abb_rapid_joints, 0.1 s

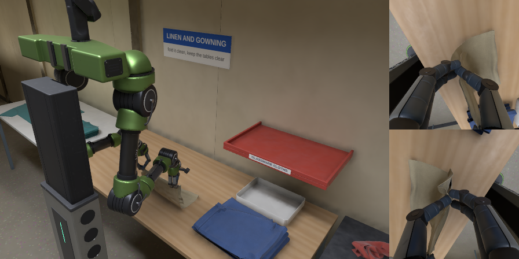R joints -18 -24 120 4 -54 173, 369 -119 185, 4 0 -100, -91 -41 -4, 0, tips 0 -13 143, 12 -1 144, -12 -1 144. L joints -12 -25 120 9 -55 165, 371 145 186, 4 0 -100, 91 -41 3, 0, tips 0 9 144, 12 3 144, -12 -1 145. Torso joints 804. Base. Camera -524 -1007 1107, 69 58 -43, 65 -76 1
T_ROB_R: MoveAbsJ [-18.4,-23.8,119.9,4.2,-54.1,172.7], vmax, fine, tool0;
T_ROB_R: g_MoveTo 0.0;
T_ROB_R: Set_thumb [0.0,-12.9,142.8];
T_ROB_R: Set_index [11.5,-1.2,144.0];
T_ROB_R: Set_middle [-11.5,-0.6,144.0];
T_ROB_L: MoveAbsJ [-12.2,-24.5,120.5,8.7,-54.8,165.5], vmax, fine, tool0;
T_ROB_L: g_MoveTo 0.0;
T_ROB_L: Set_thumb [0.0,9.3,143.7];
T_ROB_L: Set_index [11.5,3.5,144.0];
T_ROB_L: Set_middle [-11.5,-0.7,145.1];
Set_torso [803.8];
Set_base [0.0,0.0,0.0];

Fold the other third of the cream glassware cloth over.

T_ROB_R: MoveAbsJ [-18.1,-23.6,119.6,4.6,-54.6,172.3], vmax, fine, tool0;
T_ROB_R: Set_thumb [0.0,8.9,130.6];
T_ROB_R: Set_index [11.5,-16.9,135.1];
T_ROB_R: Set_middle [-11.5,-16.3,135.1];
T_ROB_L: MoveAbsJ [-12.2,-24.5,120.3,8.6,-54.9,165.6], vmax, fine, tool0;
T_ROB_L: Set_thumb [0.0,-14.0,130.1];
T_ROB_L: Set_index [11.5,19.1,134.7];
T_ROB_L: Set_middle [-11.5,18.0,134.2];
